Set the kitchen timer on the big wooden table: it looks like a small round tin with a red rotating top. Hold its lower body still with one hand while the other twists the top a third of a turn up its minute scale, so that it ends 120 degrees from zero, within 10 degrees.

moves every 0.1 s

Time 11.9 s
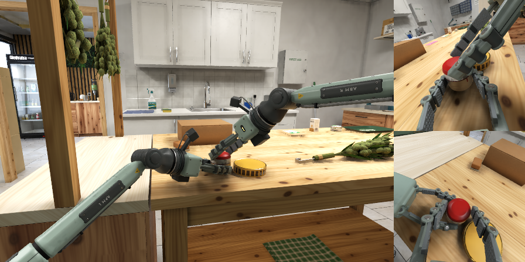C511 R521544405454567558578500562061e599493301 L517555404572531562565500424061e427568302

R499500500499519500500e478470491
R499500500499519500500e478476494
R499501500499519500500e480483497
R499501499500519500500e487494503
R499501499500519500500e494506509
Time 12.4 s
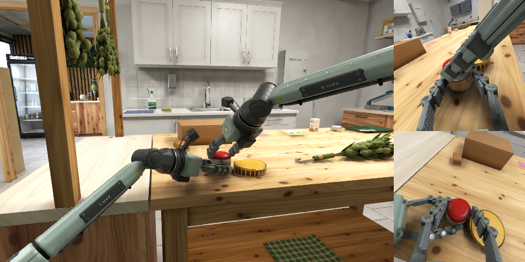C511 R520544404478566571595500530061e588481298 L517555404572531562566500424061e427568302

R499501500499519500500e496512514
R499501501499515500500e497514514
R499501501500511501500e499512511
R500501500500506501500
hold
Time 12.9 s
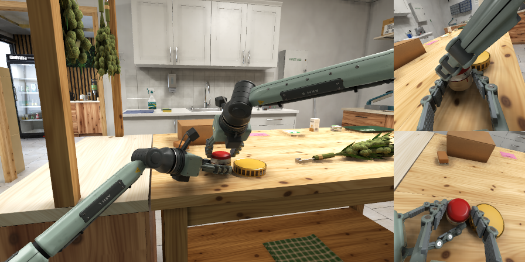C511 R520543404493567574600500509061e586486303 L517555404572531562566500424061e427568302

hold
R500500500499500500511
hold
hold
hold
hold
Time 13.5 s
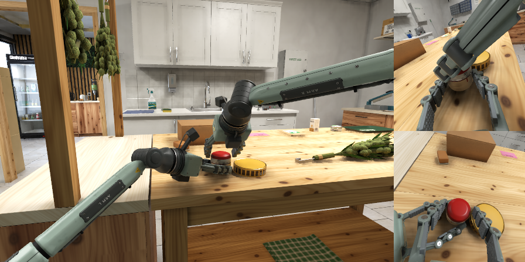C511 R520543404493567574600500509072e586486303 L517555404572531562565500424061e427568302

hold
R500498499e503502501 L500500500500500500514
R501491494e509505500
R503484488e515507497
R506478483e519508494 L500500500
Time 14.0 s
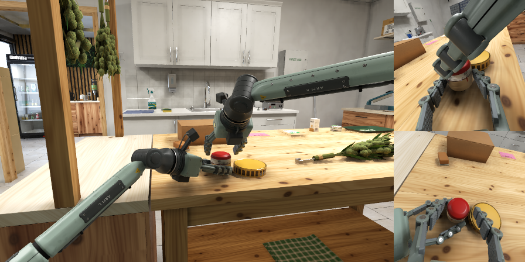C511 R520540401493567574600500509072e590488303 L517555404572531562566500424071e427568302

R510474479e520502489
R514472475e521496482
R518471472500500500514e522495478 L498499498
R522474472e524498476 L492496493
R524478474e524501478 L486492487
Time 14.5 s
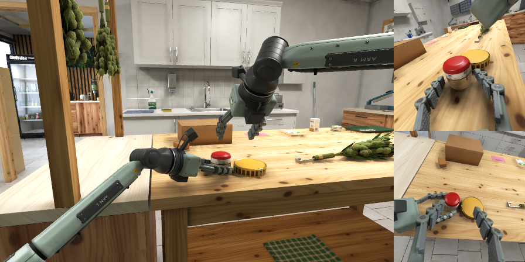C511 R528525388493567574600500509072e602487293 L515554403572531562566500424076e425568301

R521483478 L479487482
R515489485 L475484479
R507495493 L473483478
L474482477
R500501500 L475480478
